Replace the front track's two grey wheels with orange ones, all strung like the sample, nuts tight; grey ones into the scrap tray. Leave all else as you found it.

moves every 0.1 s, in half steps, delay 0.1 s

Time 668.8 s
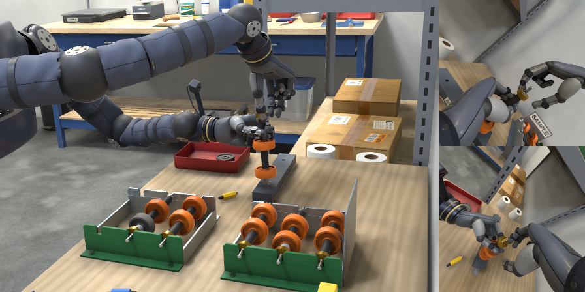C520 R523587534505599491553506585033t515522624i524571625m506570625r490540566l479539560e440551484 L520599535542498409409500458000t516456622i524446626m506451623r490458556l478459552e426623626

R471498522i500501500
Rm500501500
hold
hold
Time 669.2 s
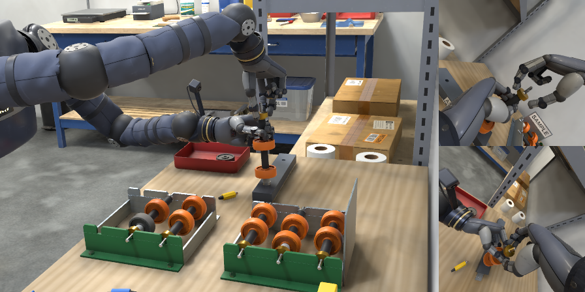C520 R519588538504599490550506587034t515522624i523571625m506571625r490540566l479539560e440550482 L520599535542498409409500458000t516456622i524446626m506451623r490458556l478459552e425623626

hold
hold
Rt500504500i500497500m500496500
hold
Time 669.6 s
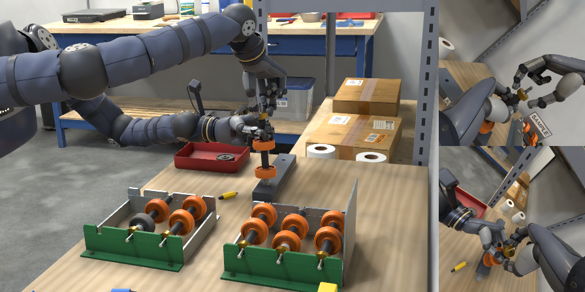C520 R519588538504599490550506587034t515522624i523571625m506571625r490540566l479539560e440550482 L520599535542498409409500458000t516456622i524446626m506451623r490458556l478459552e425623626

Rt500504500i500497500m500496500
Rt500504500i500497500m500496500
Ri500497500m500496500
Rt500503500i500497500m500496500
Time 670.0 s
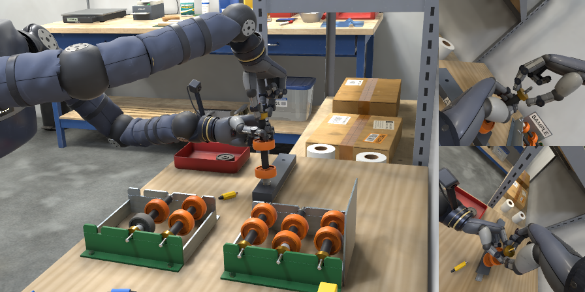C520 R519588538504599490549506587024t515528624i523567625m506566625r490540566l479539560e440550482 L520599535542498409409500458000t516457622i524446626m506451623r490458556l478459552e425623626

Ri500499500m500499499
Rt501514496i499494498m500494497r500501498l500500498
Rt502525491i499489497m500488495r500500497l501500497
Rt503529488i498487495m500486494r500500497
R495496511499504497500t502522492i498489497m500489496r500500497l501501497
R495496511499516497500t501519494i498490498m499490497r500500497
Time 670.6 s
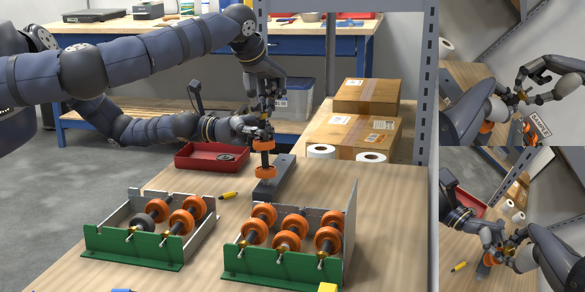C520 R519588538504599490550507587019t516531624i524565625m506564624r490540563l479539557e440550482 L520599535542498409409500458000t516456622i524446626m506451623r490458556l478459552e425623626

R495494511501530498500t502521493r500500497l500500498
R495496511502544495500t503523492i499489497m499489496r500500497l500500498
R496496509501556492500t505525491m500489495l500500498
R496496509501564494500t507528489i498488496m500488495r500501498l500501498
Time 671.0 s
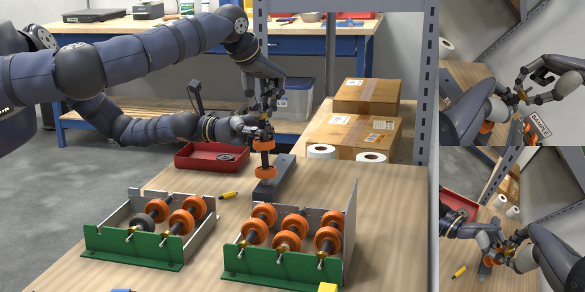C520 R519588538504599490567504574018t512530624i524564625m506563625r490540559l479540554e439549478 L520599535542498409409500458000t516456622i524446626m506451623r490458556l478459552e425623626

R496496509501570494500t509529488m500487494r500501498l500501498e494466504
R496494509503572493500t511528489e495464515
R497494507503568493500t513528489m499486494r499501499l500501499e499472528
R496494509501562494500
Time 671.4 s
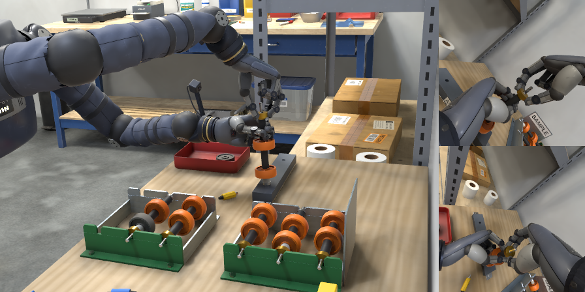C520 R519588539504599490595499532017t508532623i524563625m507564625r490541557l478541552e438542477 L520599535542498409409500458000t516456622i524446626m506451624r490458556l478459552e425623625

R496494509501548494500t515528489r500501499
R496494509500526496500
Rt517528488i497488496r500502499
hold
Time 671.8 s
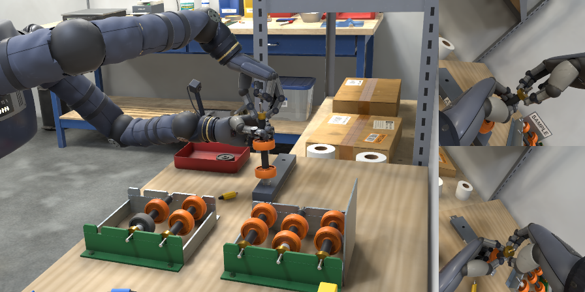C520 R519588538505599490600495499015t507532623i524563625m505561624r490542556l478542551e438540483 L520599535542498409409500458000t516456622i524446626m506451623r490458556l478459552e426623626

Rt518528488i497487495m500489495
Rt511516495i498493497m500494497r500499500e502510501 Lt502479490i497514495m499509495
Rt501501500i500499500m500499500r500499500 L493500525t500498500i500502500m500501500
R497492512t500499500i500501500m500501500 L495500522t500501500i500499500m500499500
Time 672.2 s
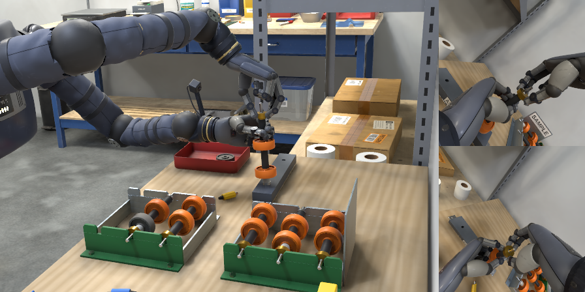C520 R519588538505599489600495498015t508532623i525564625m505561624r490543556l478542551e438541483 L520599535542498409409500458000t517457622i524446626m506450624r490458556l478459552e426623626

Rt500498500i500502500m500502500 L496500518t500501499i499499499m500498499
Rt501497500i500504500m500503500 L499500513t500501499i499498499m500498498
R494498508t503493500i500507500m500506499r500499502l500499501 Lt500504499i499493499m500494498r500501502l500500502
R495488507t507483500i500515500m501516499r500499504l501498503e503508499 L499502506t499516500i500484498m500484498
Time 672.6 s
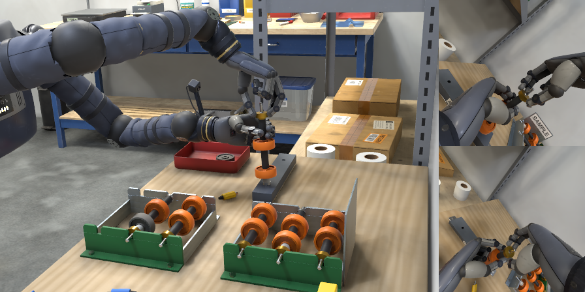C520 R519587539505599489600494498023t506528623i525566625m505566625r490542556l478542551e439541484 L520599536543498410410500457005t516463623i524442626m506444626r490458556l478459552e425623625

R496464505t506485501i499512500m501518499r500497504l501498506e501500503 Lt499527500i500479499m499474498r500501506l501502505
R489450491502502501500t504491501m501511500r500499506l500500504 L497500501t499528500i500480500m500475500r500501504l500501503
R472450464502504501500t502497501m500502501l500500502 L497498503t499514500m500487501l500500503
R456464435502508501500m500498501r500501503l500500502 L496498505t500503500i500495500r500500502l500500502
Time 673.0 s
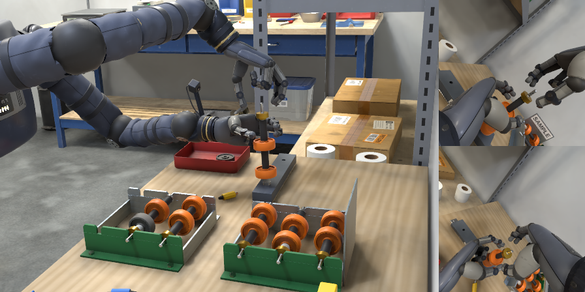C520 R518581540505599490600495497054t513513624i524580625m506584624r490540561l478540556e438540483 L520599538543498410410500457054t515488624i524420625m506419624r490459562l478460556e425623626

R444488412504510502500t501500500r500500502 Lt500498501i500499500m500501501
R439504401504510502500r500500502l500500502e464494388 Lr500500502l501500501
R436510396504510502500e456496391 L500500500r500500502l501500501
R436510398503512503500e449502397 L499504502r500500502
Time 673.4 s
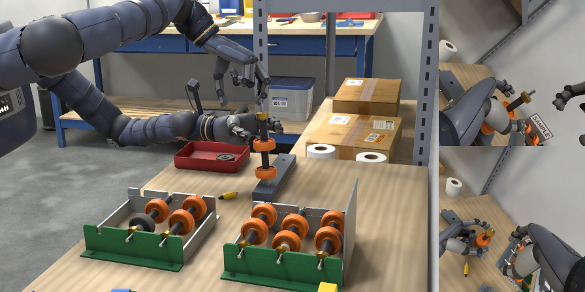C520 R506577521504600491599495490054t514512624i524580625m506582625r490540565l478540558e433537462 L519599538543498410410500457061t515491624i524415625m506415625r490460564l478460558e425623626

R436510398503512503500e442506403 L501512503l500500501
R436510398503510503500l501499501 L502518501l500501501
R436510396503510503500 L501520498
R436510396504512502500 L499520497
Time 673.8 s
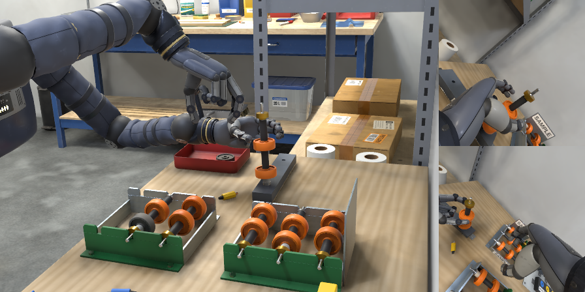C520 R492579499503600494598496482054t514512624i524580625m506582625r490540566l478539559e420538439 L520602538543498410410500457061t515491625i524415625m506416625r490460566l478461559e423624626

R434510397502512501500e415514424 L499520497
R436510398501512503500e410516430 L500516500
R436508398503510503500e406520439
R436508398503510503500e401522446
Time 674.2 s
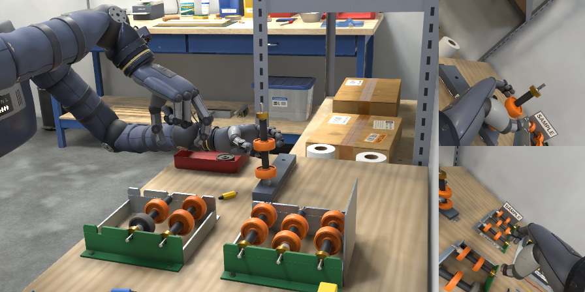C520 R478581475502600496596497473054t514512624i524580625m506582625r490540566l479539560e402542422 L520606538543498410410500457061t515491625i524415625m506416625r490460566l478461560e421626624

R436508398504512502500e398528453
R437510398502512501500e395530461
R437510398502512501500e395526471
R442506407502510501500
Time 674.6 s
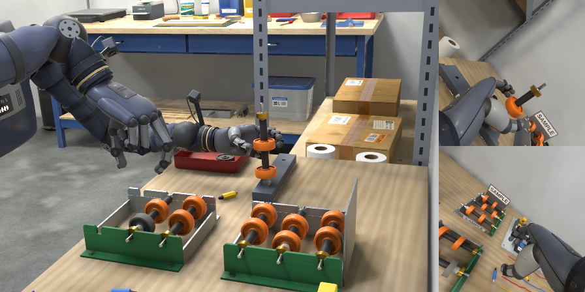C520 R464583452501600498594499465054t514512624i524580625m506582625r490540566l479539560e378548411 L520606538543498410410500457061t515491625i524415625m506416625r490460566l478461560e421626624

R455506428502508501500
R472504455
R488502482501502503500
R497500497
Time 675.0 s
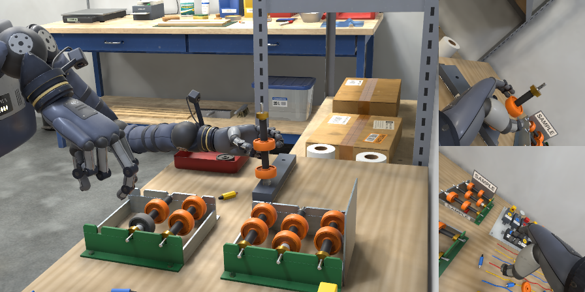C520 R454584436501600500591499459054t514512624i524580625m506582625r490540566l479539560e362553408 L519606538543498410410500457061t515491625i524415625m506416625r490460566l478461560e421626624

hold
hold
hold
hold
R503502497
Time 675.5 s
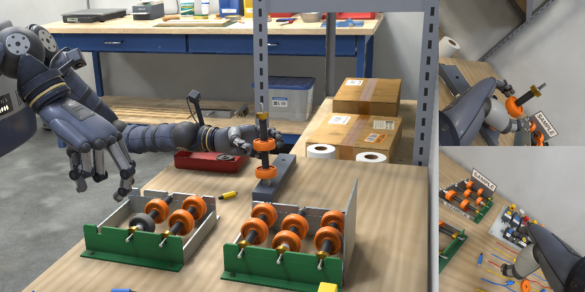C520 R453584435499600500591501459054t514512624i524580625m506582625r490540566l479539560e361553408 L520606538543498410410500457061t515491625i524415625m506416625r490460566l478461560e421626624

R504502495 L500500500
R502502495
R501502498
hold
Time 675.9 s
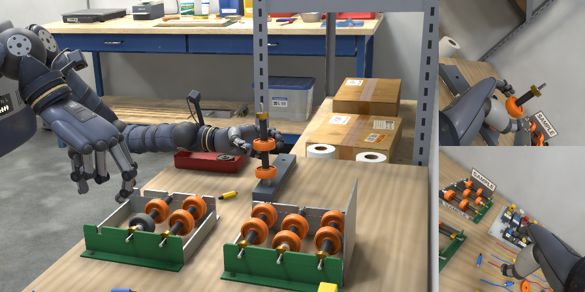C520 R454585435499600500591501459054t514512624i524580625m506582625r490540566l479539560e361553408 L520606538543498410410500457061t515491625i524415625m506416625r490460566l478461560e421626624

hold
Lt500499500i500502500m500502500
Lt500495500i500505500m500505500
Li500505500m500505500
Lt500496500i500505500m500505500
Lt500496500i500505500m500505500
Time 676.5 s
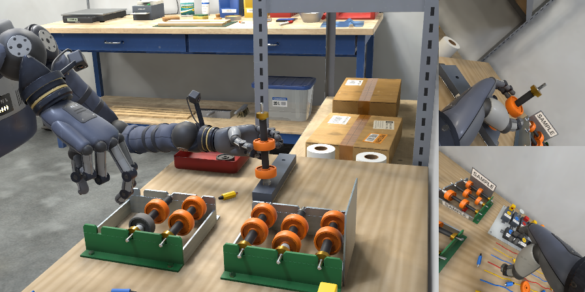C520 R454585435499600500591501459054t514512624i524580625m506582625r490540566l479539560e361553408 L520606538543498410410500457053t515487625i524420625m506420625r490460566l478461560e421626624

Lt500496500i500505500m500505500
Lt500496500i500505500m500505500
Lt500501500i500505500m500501500
Lt500494499i500502500m500502499
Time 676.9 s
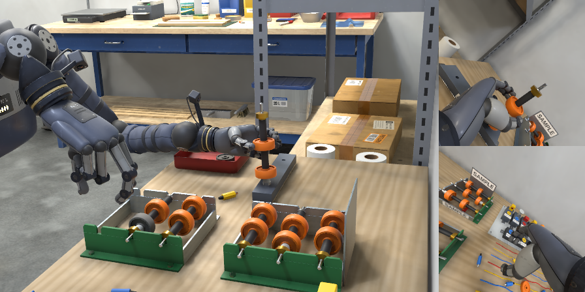C520 R454585435499600500591501459054t514512624i524580625m506582625r490540566l479539560e361553408 L520606538543498410410500457045t515484625i524425625m506425625r490460566l478461560e421626624

Lt501485497i499505499m500506498r500500497l501499498
Lt502477495i499509498m500510497
L502494495505500502500i499510498r500500497l501499497
L508486486515500506500t501479496i499512498m500512497r500500497
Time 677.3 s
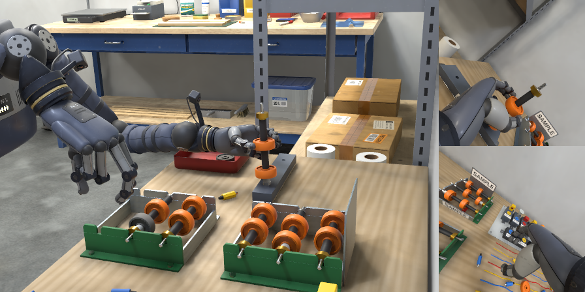C520 R454585435499600500591501459054t514512624i524580625m506582625r490540566l479539560e361553408 L520606538543498410410500457042t515482624i524425625m506425625r490460564l479460558e421626624

L507472488515500506500l501500498e549456523
L502458495r500500497l500500498e538464519
L498450499504500502500e527470514
L492448499504502500500t503478495m499511497r500499497l500500498e525470513
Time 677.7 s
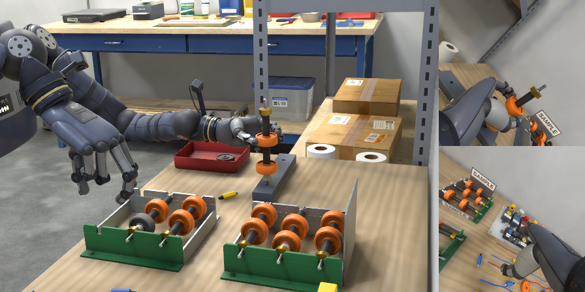C520 R454585435499600500591501459054t514512624i524580625m506582625r490540566l479539560e361553408 L521601535543507410410500457041t514482624i524426625m507426625r490460561l479460555e429619628

L475458487515506500500e530460522
L449476471532512501500r500499498l500499498e536450527
L433488464543516501500e538444523
L427496462547518503500e538444512
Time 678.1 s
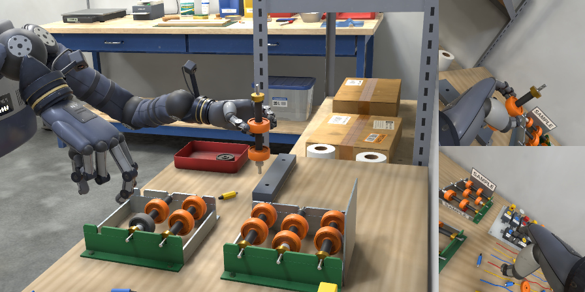C520 R454585435499600500591501459054t514512624i524580625m506582625r490540566l479539560e361553408 L515593532539519410408505461041t515482624i524426625m506426625r490459558l478460553e436610632

L426498459547518503500r500499499l500499499e538448497
L427500457548518501500e540450483
L427500457546518500500e541452470
L427498457545518502500
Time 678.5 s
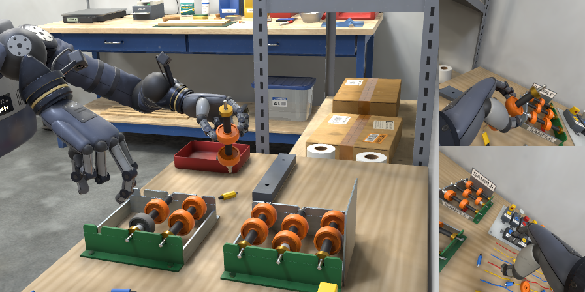C520 R454585435499600500591501459054t514512624i524580625m506582625r490540566l479539560e361553408 L498594523527551418404514477041t515482624i524426626m506426625r490458556l478458552e444599632

L428498455547518503500
L428498455547518503500
L428500455547518503500
L428500455547518503500e533448414
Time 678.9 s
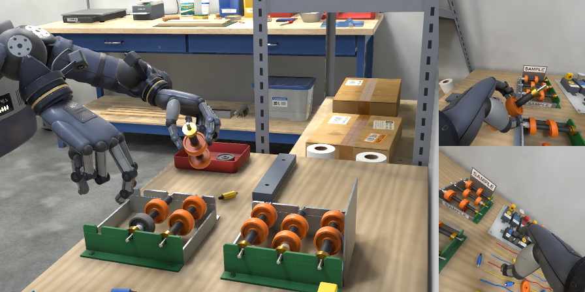C520 R454585435499600500591501459054t514512624i524580625m506582625r490540566l479539560e361553408 L482595514516577439402517496041t515482624i524426626m506426625r490458556l478458551e454589619

L426500455547518503500e526444405
L426500455547518503500e516450398
L427502453547518503500e511428396
L427502453545518502500e505400399
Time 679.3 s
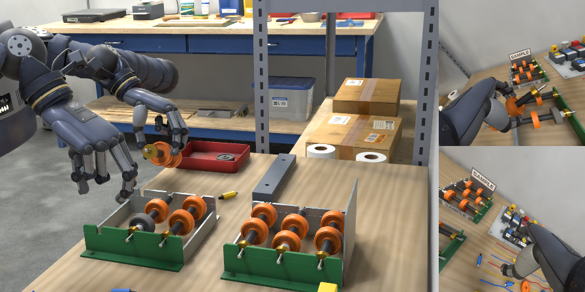C520 R454585435499600500591501459054t514512624i524581625m506582625r490540566l479539560e361553408 L465597505507595469402513515041t515482624i524426626m506426625r490458556l478458551e459578599

L428514455543516501500e494392404
L431530459543516501500e480406406
L452546470532512501500e478452429
L476558485514506502500e486504461
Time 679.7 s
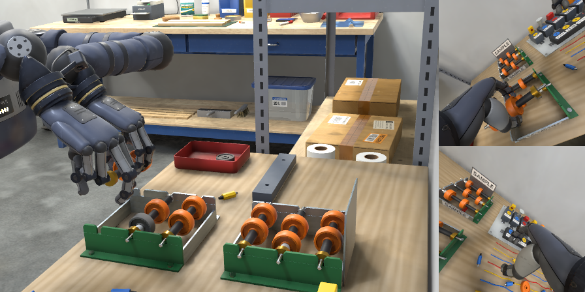C520 R454585435499600500591501459054t514512624i524580625m506582625r490540566l479539560e361553408 L449601496504600502405503531041t516482624i524426626m506426625r490458556l478458551e458557577

Re502502501 L491562496504502502500e495538487
L500554500500500500500e499540497
L499536502e497528497
hold
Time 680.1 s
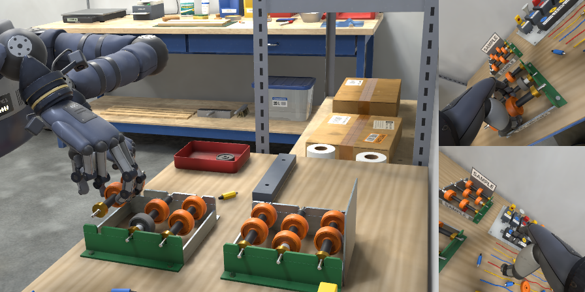C520 R454585435499600500591501459054t514512624i524580625m506582625r490540566l479539560e361553408 L446614495504599510406500533041t516482624i524426626m506426625r490458556l478458551e456561571

hold
hold
hold
L500498500
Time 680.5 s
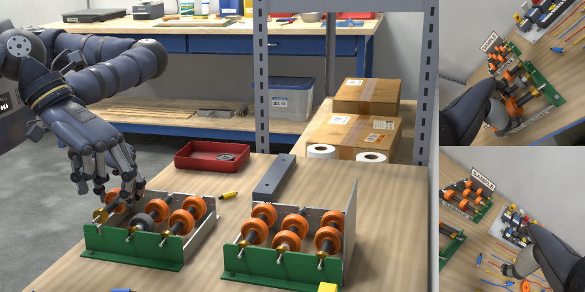C520 R454585435499600500591501459054t514512624i524580625m506582625r490540566l479539560e361553408 L446616494504599509406500533041t516482624i524426626m506426625r490458556l478458551e456563571

hold
hold
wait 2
L500502500502502501500
L499506497
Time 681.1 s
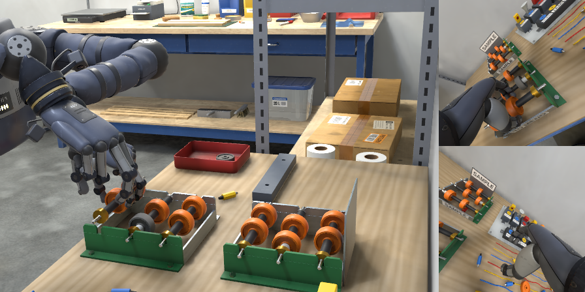C520 R454585435499600500591501459054t514512624i524581625m506582625r490540566l479539560e361553408 L446616494504600509406500534041t516482624i524426626m506426625r490458556l478458551e456563571

L499508497
L500508500
L500506500
L500506500
